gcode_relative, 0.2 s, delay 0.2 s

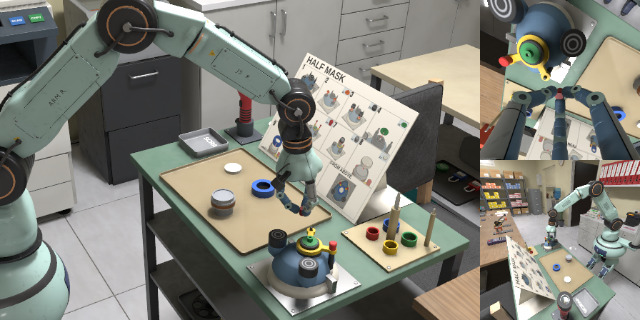R 516 -236 125, 13 -6 -99, 6 100 -5, 10, tips 0 -14 147, 10 6 146, -12 7 147. Base. Camera -190 -1086 896, 46 72 -52, 85 -52 3

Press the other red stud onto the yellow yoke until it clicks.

G91 G1 X0.8 Y-10.2 Z-1.1 A0.8 B2.1 C3.1 S0.0
